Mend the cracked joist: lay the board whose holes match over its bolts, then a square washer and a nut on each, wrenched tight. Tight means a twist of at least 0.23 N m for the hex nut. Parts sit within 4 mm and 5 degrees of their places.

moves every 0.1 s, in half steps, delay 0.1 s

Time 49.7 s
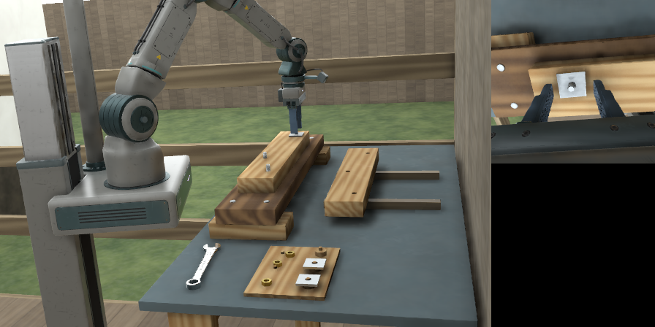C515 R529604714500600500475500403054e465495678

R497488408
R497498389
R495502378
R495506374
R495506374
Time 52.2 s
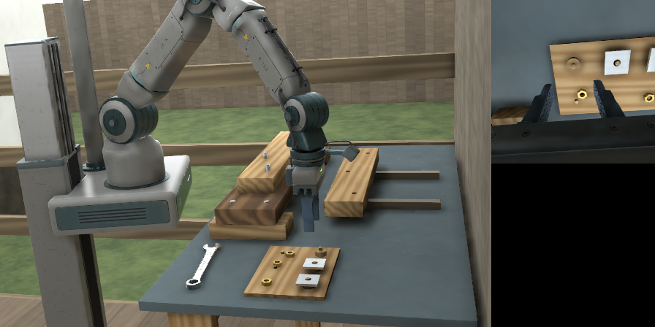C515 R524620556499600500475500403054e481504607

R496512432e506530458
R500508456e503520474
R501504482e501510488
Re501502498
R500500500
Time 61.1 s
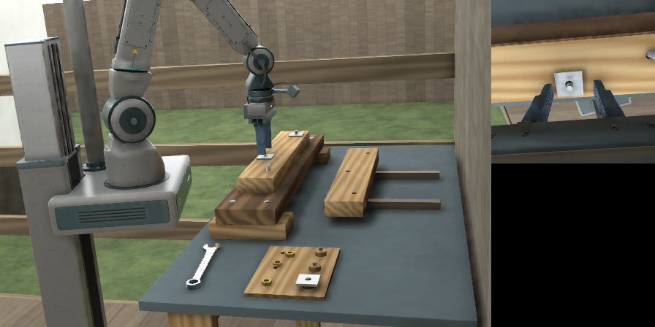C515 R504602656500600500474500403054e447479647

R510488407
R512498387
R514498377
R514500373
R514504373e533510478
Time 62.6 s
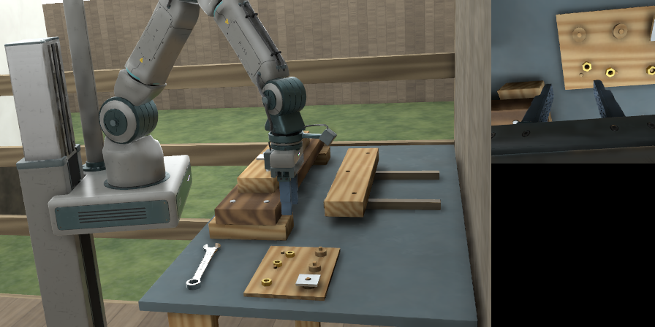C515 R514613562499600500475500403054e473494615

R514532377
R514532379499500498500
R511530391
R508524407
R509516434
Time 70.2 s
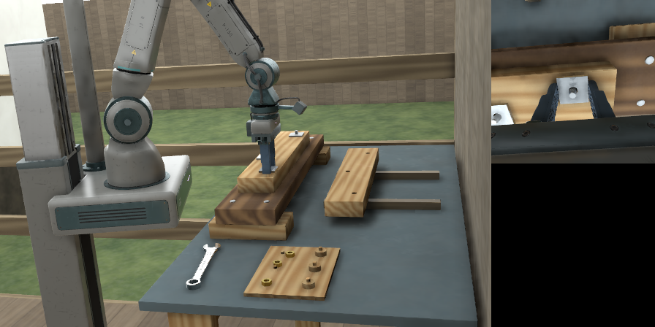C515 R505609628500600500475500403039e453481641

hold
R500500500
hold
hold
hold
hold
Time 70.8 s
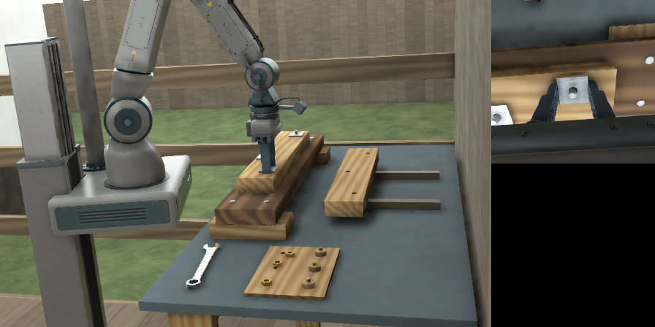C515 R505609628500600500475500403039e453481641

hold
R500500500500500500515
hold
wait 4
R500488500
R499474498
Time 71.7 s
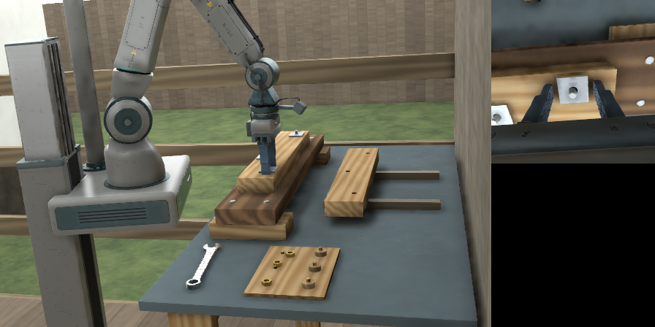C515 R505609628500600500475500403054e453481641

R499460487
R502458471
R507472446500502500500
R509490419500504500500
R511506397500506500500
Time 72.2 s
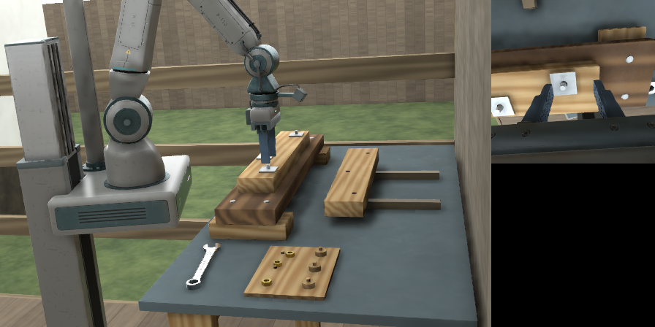C515 R506600622500600500474500403054e447479639

R512518387500506500473
R512530385500506500500
R510540386500506500500
R509546388498506499500
R511550391498506499500
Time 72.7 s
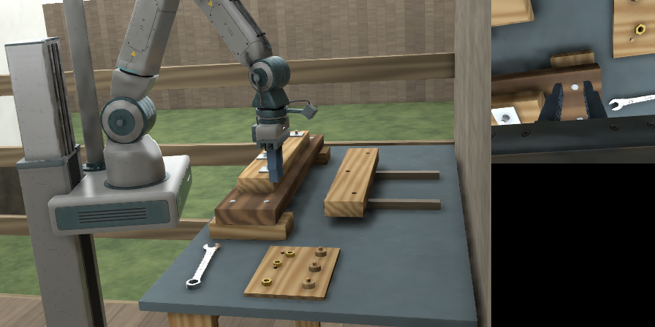C515 R508606593500600501469500405027e460484630

R511556395498506499500
R510562401501506498500
R508560415501504498500
R505552431498504499500
R505538454
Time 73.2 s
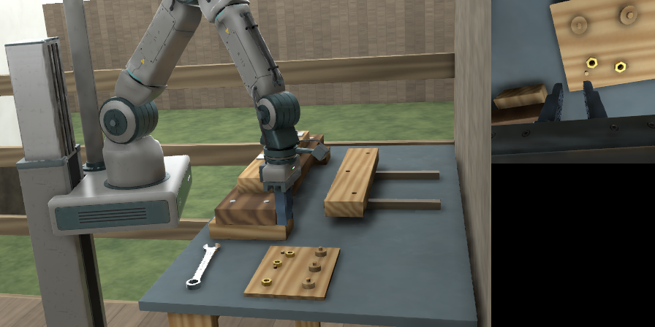C515 R511621566500600501464501407027e475497612

R504526470
R502512486
hold
hold
hold
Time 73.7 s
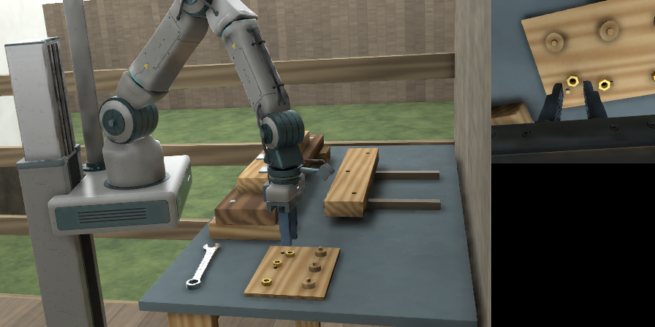C515 R512627559500600500463500407027e479502607

R500500500
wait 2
R500502500500512500500
R500504500500526500500
R500508500500546500500
R500512500500562500500
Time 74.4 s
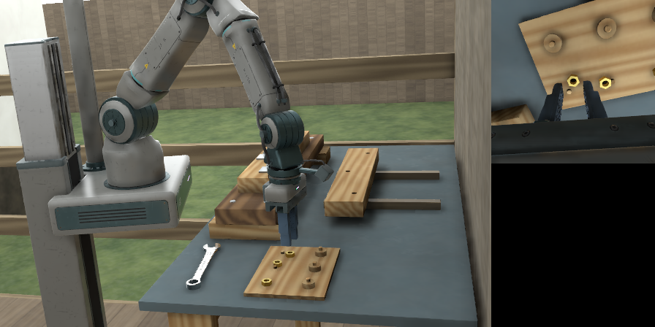C515 R512627559500600500455500411027e480502607

R500514500500572500500
R498514499500574500500
R498514499500560500500
R500516500500544500500
R500518500500524500500
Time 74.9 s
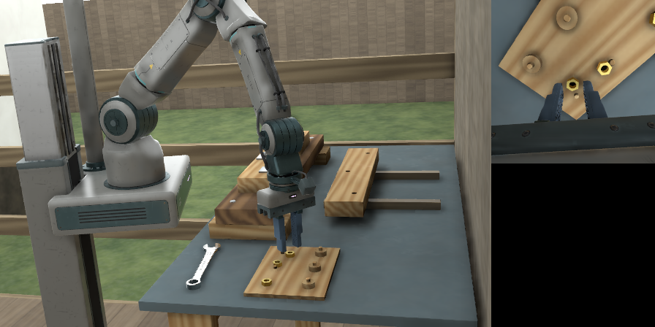C515 R512631559500600500413500451027e485506610

R500522500
R500516500
R500506500500500500473
hold
hold
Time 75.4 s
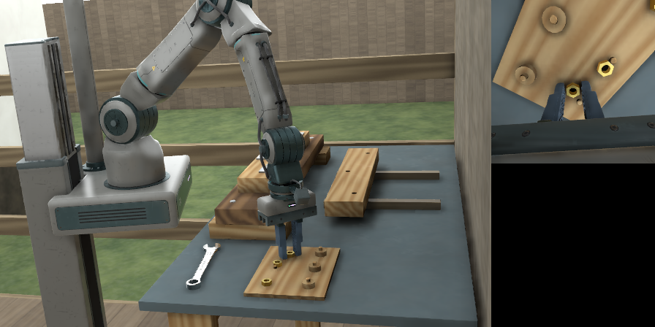C515 R512635559500600500408500461016e487508610

hold
hold
hold
R500484500
R501468502500498500500e493484519
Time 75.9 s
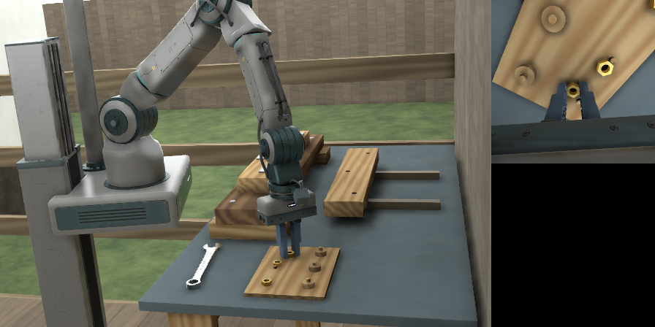C515 R512635559500600500408500461016e487508610

R502448515500490500500e483470530
R503434532500480500500e472456540
R506428560500462500500e458444552
R507428585500444500500
R508434602500434500500
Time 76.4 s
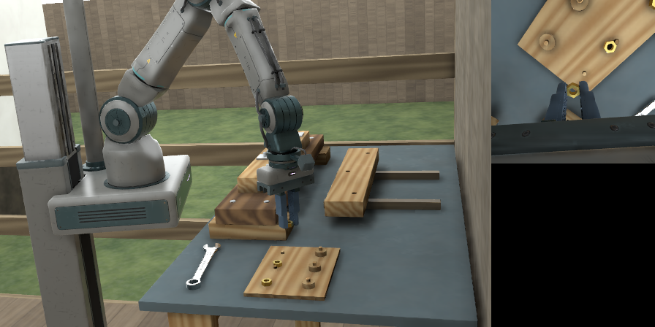C515 R513619568500600500418500443016e481499618

R508440609502430501500
R511450615501426502500
R512458618499422502500
R511466622500422500500
R511472622502422501500
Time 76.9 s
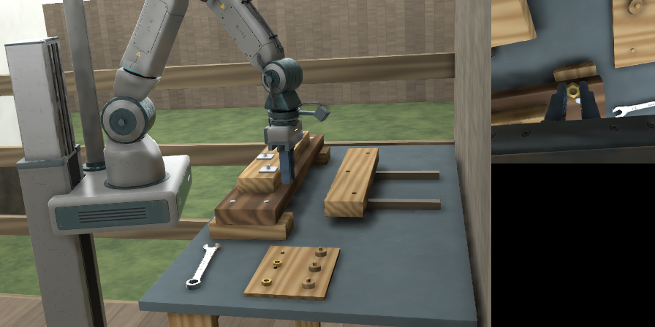C515 R515605598500600499472499404016e465486633

R510480624502420501500
R510488626502418501500
R510496626500418500500
R512498624500420500500
R512498626502420501500
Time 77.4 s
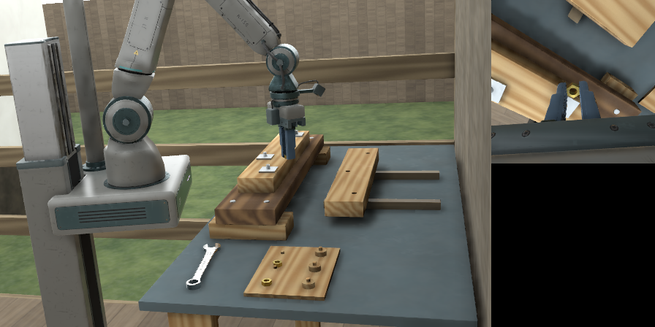C515 R518601631500600499545499411016e456482641

R512498626502420501500
R510498624502418499500
R510498626502418499500
R512498626502420501500
R512498626502420501500
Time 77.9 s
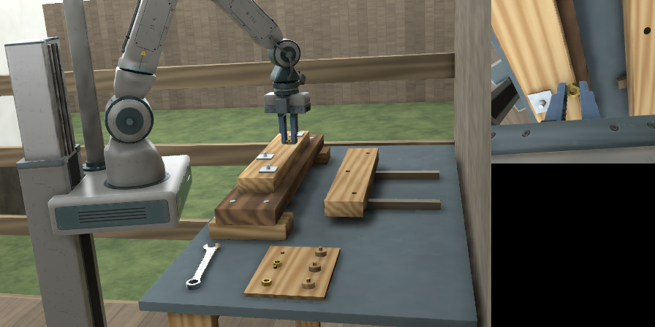C515 R521601665500600500594500466016e457483648

R512498624502418501500e526518539
R510498624500418500500
R510500626501420498500
R510502624502422499500
R510502609502428501500
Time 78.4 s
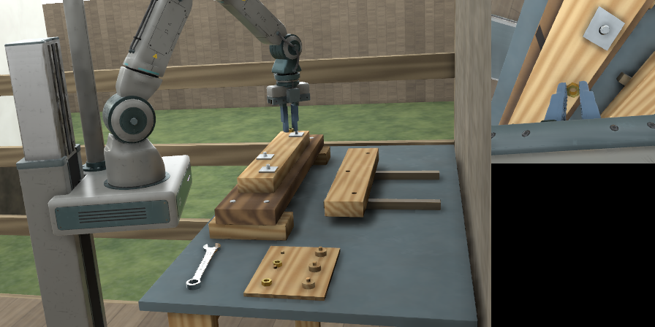C515 R524601699500600499592500540016e465488658

R509502592502440501500
R505502568502456501500
R504502543501472498500
R502502521501486498500
hold
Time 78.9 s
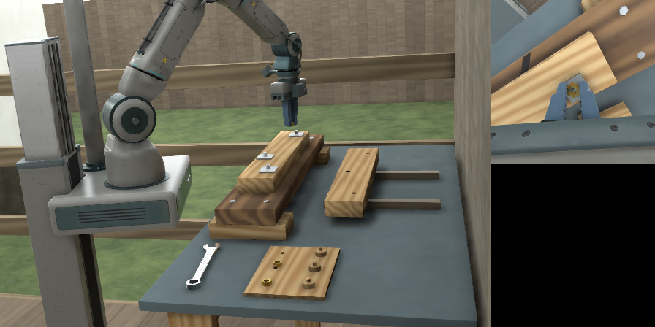C515 R525601718500600500567500575016e473495666

hold
hold
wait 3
R502500499
R505502495
R509504492
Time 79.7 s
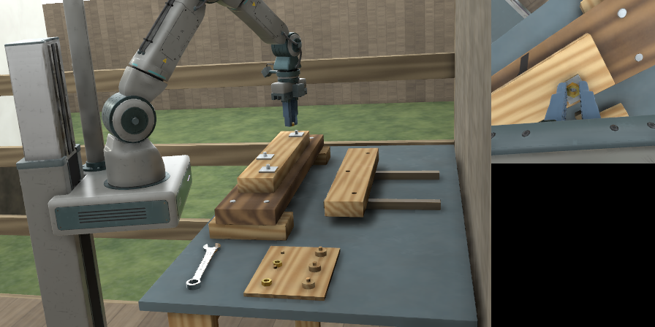C515 R526601718500600500566500575016e473495666

R509504492
R509504492
R509504492
R509504492
R505506495
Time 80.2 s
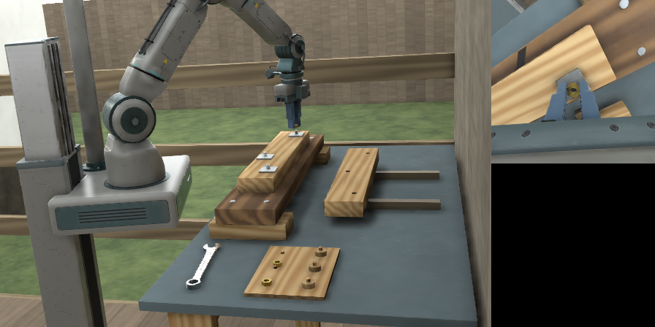C515 R528603716500600500566500575016e475496665

R502508499
R500510500
R500512500
R500512500
R500512500
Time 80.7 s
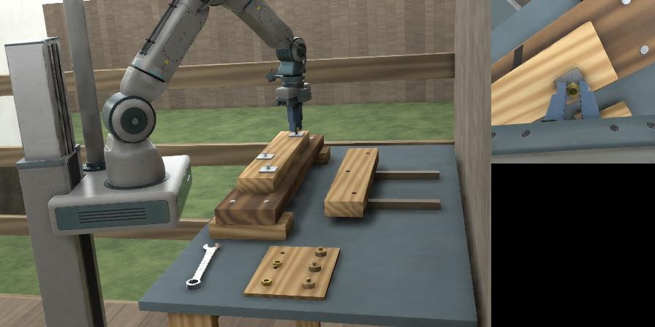C515 R528605716500600500566500575016e476497666

R500510500
hold
hold
R500506500500546500506
R500502500500594500500
R500502500500614500500
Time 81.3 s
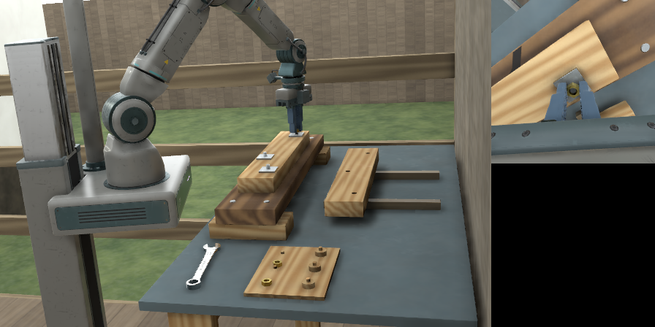C515 R529606716500600500575500567016e476497667

R500502500499614502500
R500502500499614502500
R500502500500614500500
R500502500498616499500
R500502500498616501500e479502536
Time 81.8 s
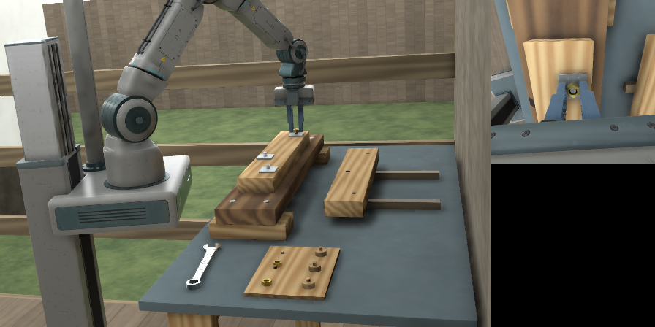C515 R529606716500600500595500470016e471496673

R498502499499614502500
R498504499500614500500
R498504499500614500500
R499504498499614502500
R499504498499614502500
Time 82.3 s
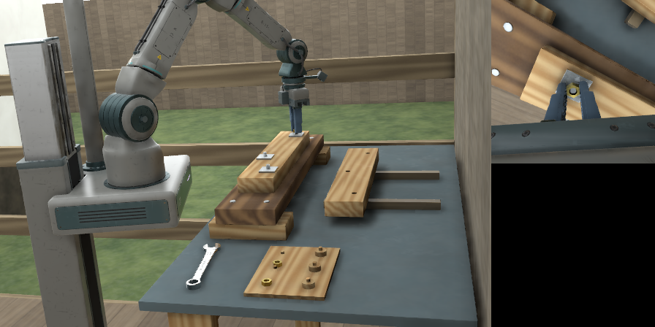C515 R529606716500600500521500402016e466496681

R498504499498616501500
R498504499498616501500
R498504499498614501500e477512535
R498504499500614500500
R498504499500614500500
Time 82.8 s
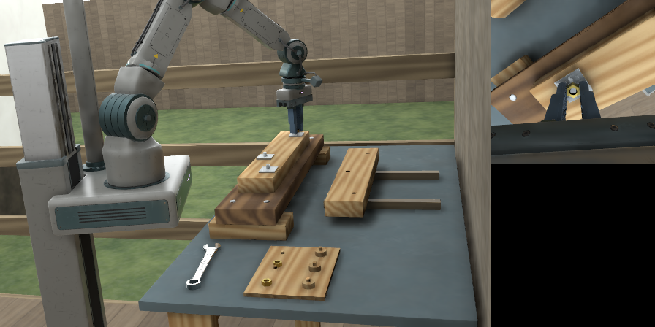C515 R529606715500600500426500433016e461498688

R498504499498614501500
R498504499498606501500
R498504499500568500500
R498504499500526500500
hold
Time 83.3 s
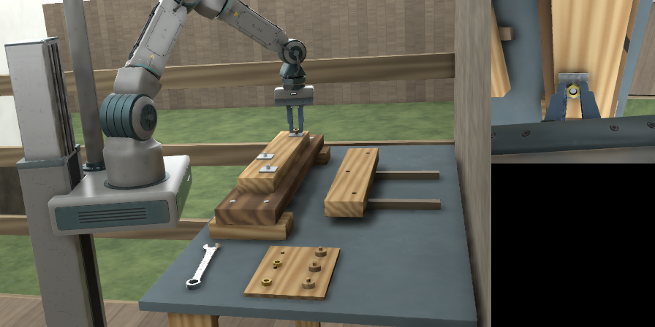C515 R529606715500600500402500518016e456501695

hold
R500500500500500500500
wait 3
R500500500500500500513
hold
hold
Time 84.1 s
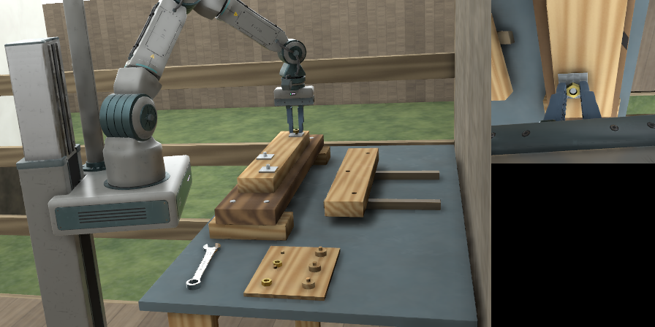C515 R529606715500600500402500520029e456501695

hold
R500500500500496500500
R500500500500462500500
R500500500500418500500
R500500500500392500500
R500500500502386501500
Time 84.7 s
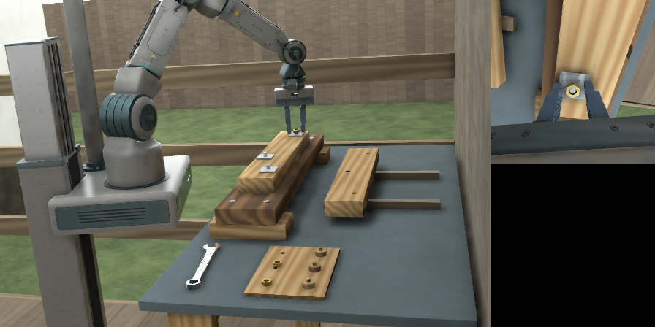C515 R529606715500600500400500491029e457500693

R500500500502386501500
R500498500500386500500
R498498499500386500500
R498500499500386500500
R501500498502388501500
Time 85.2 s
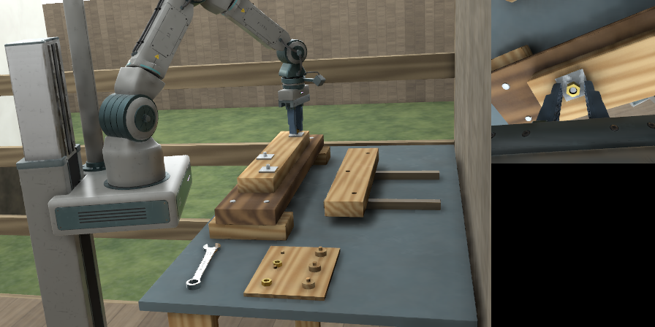C515 R528606716500600500458500409029e463497685

R500500500502388501500
R500500500502386501500e514498479
R500500500500386500500
R500500500500386500500
R500500500500386500500
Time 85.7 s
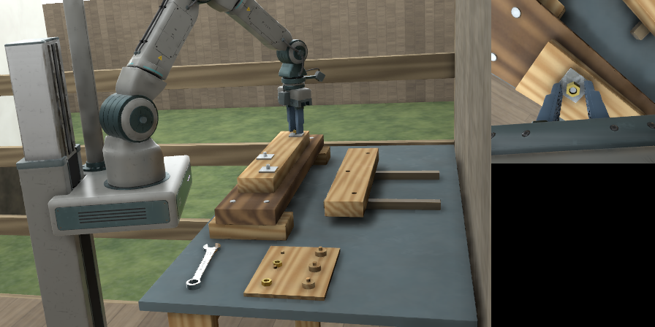C515 R529606716500600500557500418029e468496678

R500498500502386501500
R500498500502386501500
R501500498502386499500
R500500500502388499500
R500500500500388500500
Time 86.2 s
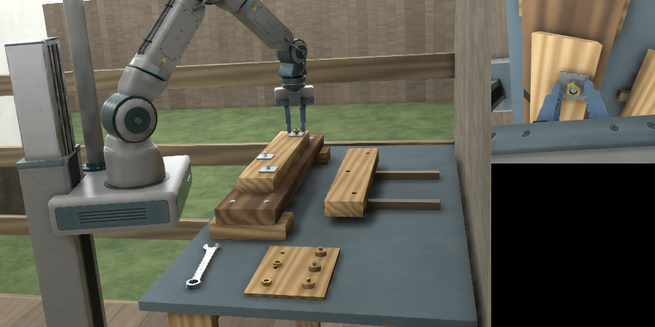C515 R529606716500600500600500509029e473496670

R500500500500390500500
R500500500500424500500
R498500499500468500484
hold
R500500500
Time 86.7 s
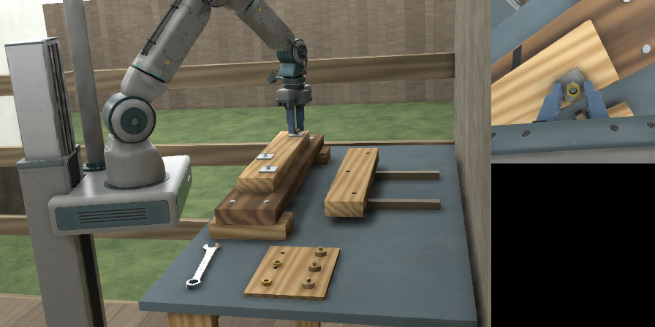C515 R529606716500600500566500575018e477497665

hold
R500500500500504500500
R500500500500538500496
R500500500500582500500
R500500500500606500500
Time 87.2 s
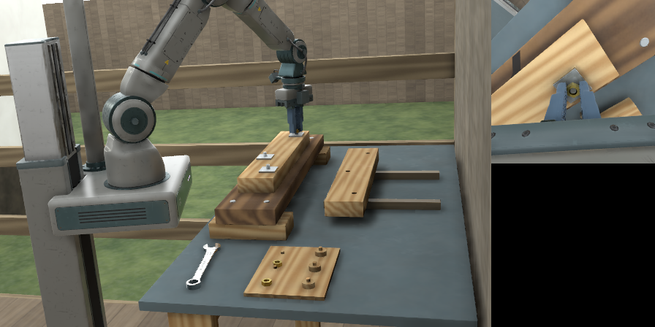C515 R529606716500600500579500561017e477497666

R501500498500612500500
R499500498498614499500e476496533
R499500498498614501500
R498500499498614501500
R498500499499614502500
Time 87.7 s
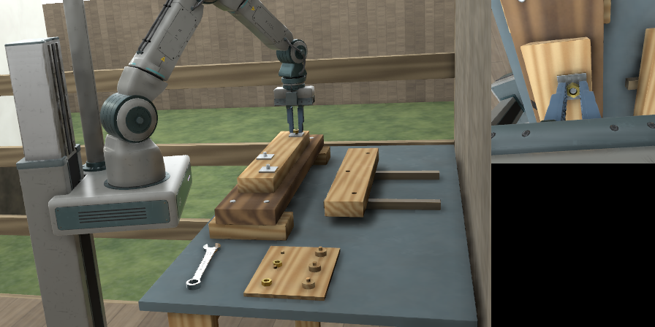C515 R529606716500600500593500463017e471496673

R498500499499614502500
R498500499498614501500
R496500499498614501500
R496500499500614500500
R496500499500614500500e478506533
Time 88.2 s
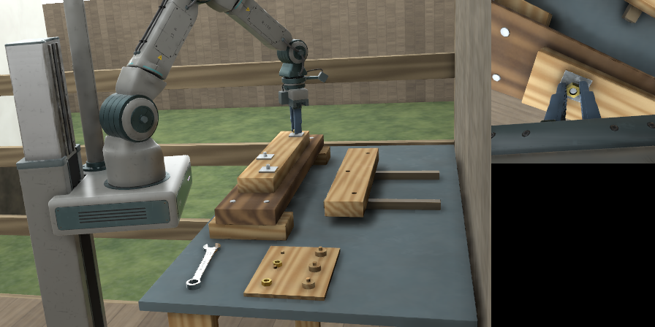C515 R529606716500600500514500401017e466497680

R498500499498614501500
R498500499498614501500
R498500499500614500500
R498500501500612500500
R498500501499612502500
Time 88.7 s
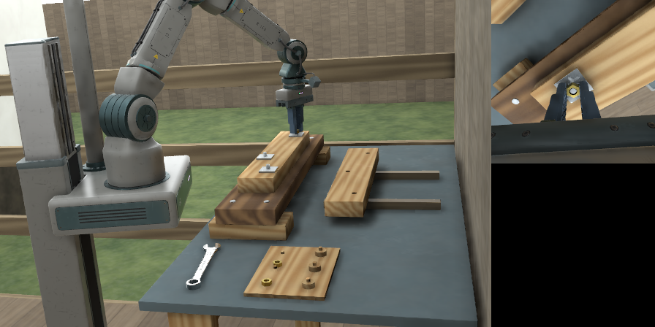C515 R529606715500600500421500439017e461498688

R498500501499614502500
R498500501498612499500
R499500502498576499500
R499500502500532500500
hold
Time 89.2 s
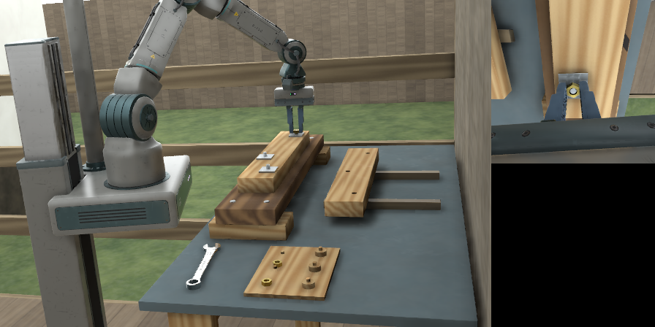C515 R529606715500600500402500519017e456501695

hold
R499500502500498500513
hold
hold
hold
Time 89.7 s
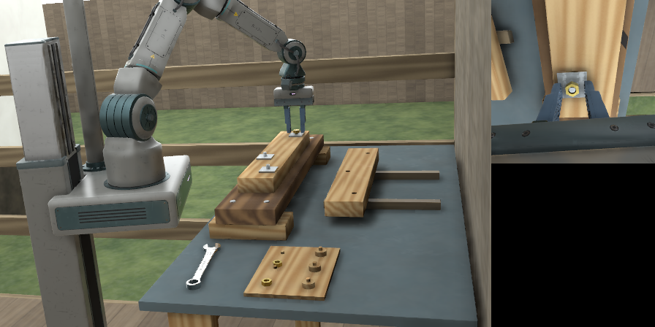C515 R528606716500600500402500520030e456501695

R501500498502482501500
R501500498502440501500
R501500498500404500500
R500498500500390500500e515490475
R500500500502386501500
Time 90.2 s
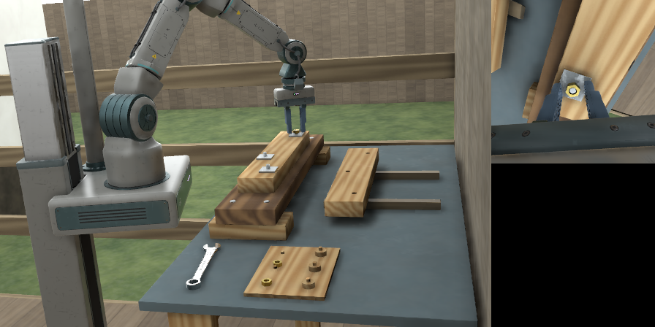C515 R529606716500600500404500471030e458500692

R500500500502386501500
R501500498500386500500
R498498499500386500500
R500500500502386501500
R500500500502386501500
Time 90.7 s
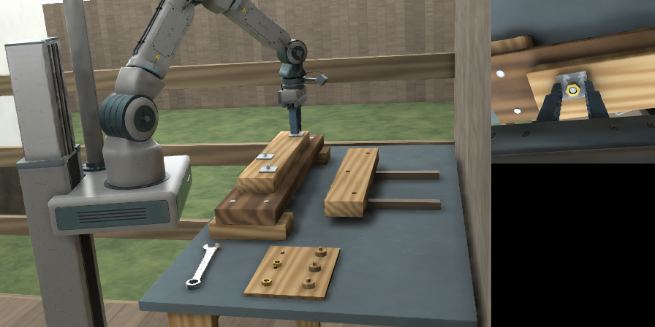C515 R528606716500600500477500403030e463497684

R500500500502386501500
R500498500500386500500
R500500500500388500500e514498479
R500500500502388501500
R500500500502386501500
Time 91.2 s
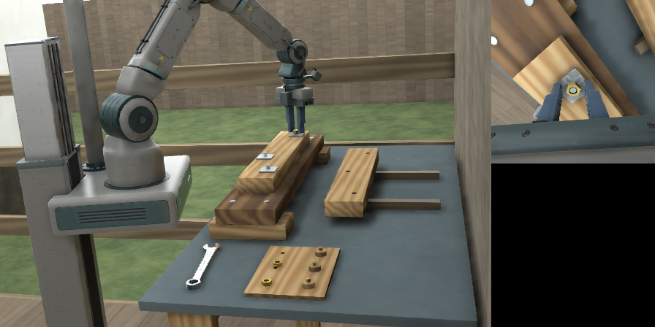C515 R529606716500600500573500431030e469496677

R501500498502386499500
R500500500502386499500
R498500499500386500500
R500500500500386500500
R500500500500386500500
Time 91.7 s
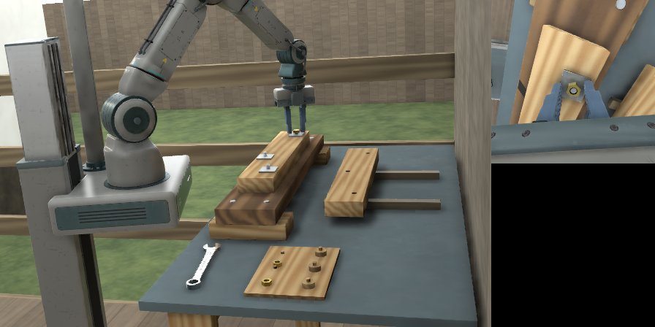C515 R529606715500600500596500529030e474497669

R500500500500404500500e513502483
R500500500502448501500
R500498500502484501483
hold
hold
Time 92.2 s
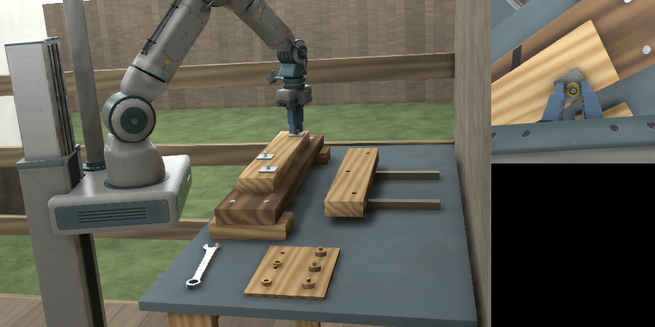C515 R529606716500600500566500575016e477497665

hold
R500500500500518500500
R500500500498560499500
R498500499498598499500
R498500499498612499500
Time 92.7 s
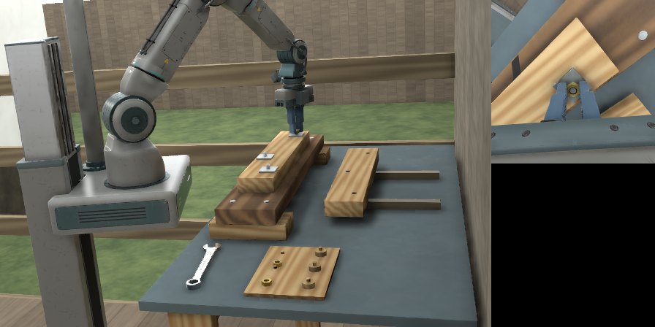C515 R529606716500600500585500553017e476497667

R498500499500614500500
R498500499499614502500
R498500499498614501500
R498500499498614501500
R498500499499614502500
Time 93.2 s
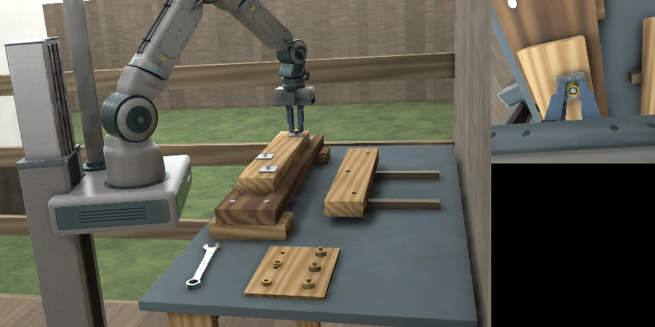C515 R529606716500600500588500453017e471496674

R498500499500614500500
R498500499498614501500e478504533
R498500499499612502500
R498500499499612502500
R498500499498614499500
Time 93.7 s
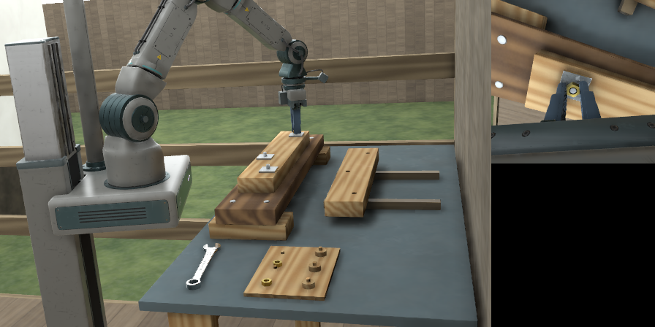C515 R529606716500600500503500400017e466497681

R498500499498614499500
R498500499499614502500
R498500499499614502500
R498500499498614501500
R498500499498614499500e477514537
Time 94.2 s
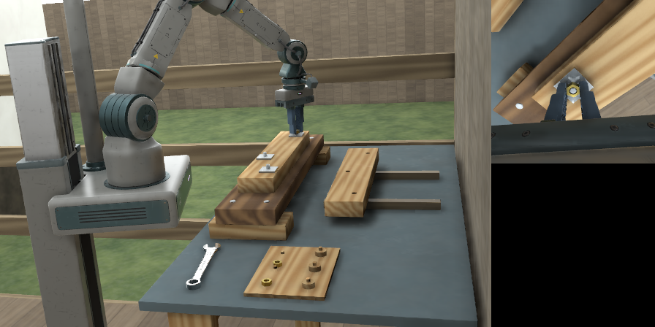C515 R529606716500600500415500447017e461498688

R500500500498614499500
R500500500500596500500
R500500500500554500500
hold
hold
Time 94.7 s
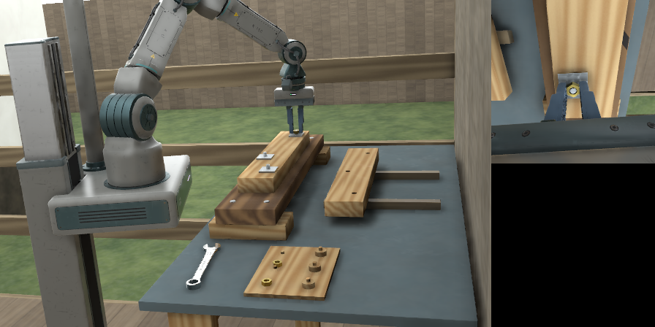C515 R529606716500600500402500521017e456501695

R500500500500498500513
hold
R501500498500496500500
R501500498500464500500
R498500499500420500500
